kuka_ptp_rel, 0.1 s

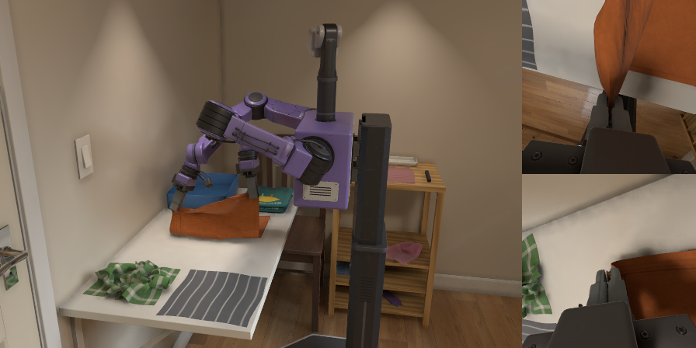R joints 106 16 59 89 -77 -47 91, 576 30 885, 35 31 -88, 0 -94 -33, 6. L joints 119 18 71 122 93 93 -115, 284 28 954, -17 17 -97, 0 -99 -17, 8. Torso joints 725. Base. Camera -61 1535 1526, 20 -93 -31, -98 -21 0

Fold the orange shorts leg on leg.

R: PTP_REL {A1 -0.06, A2 1.70, A3 -0.24, A4 1.11, A5 -0.61, A6 1.18, A7 -0.58}
R: GRIP(7.1)
L: PTP_REL {A1 -0.61, A2 -3.06, A3 0.38, A4 -2.52, A5 0.10, A6 0.26, A7 0.57}
L: GRIP(6.7)
